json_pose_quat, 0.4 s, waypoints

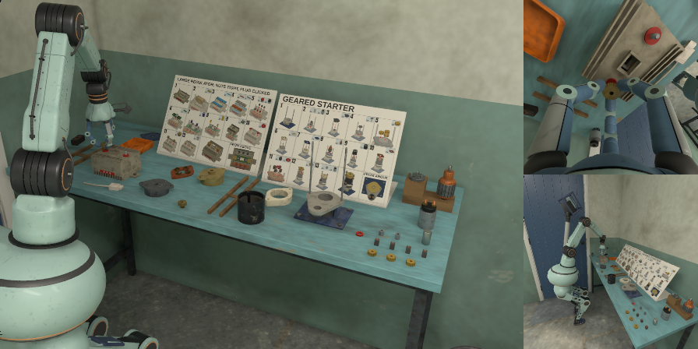R 404 208 99, 0 -1 -100, -99 -11 0, 21, tips 0 -17 146, 16 10 146, -17 9 146. Base. Camera -837 -961 783, 81 38 -44, 43 -90 1
{"arm": {"position": [0.404, 0.208, 0.099], "rotation": [0.002, 0.745, -0.667, 0.004], "gripper": 0.021, "thumb": [0.000, -0.017, 0.146], "index": [0.016, 0.010, 0.146], "middle": [-0.017, 0.009, 0.146]}, "base": [0.000, 0.000, 0.000]}

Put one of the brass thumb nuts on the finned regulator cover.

{"arm": {"position": [0.404, 0.209, 0.095], "gripper": 0.006, "thumb": [0.000, -0.006, 0.141], "index": [0.004, 0.003, 0.139], "middle": [-0.003, 0.002, 0.139]}}
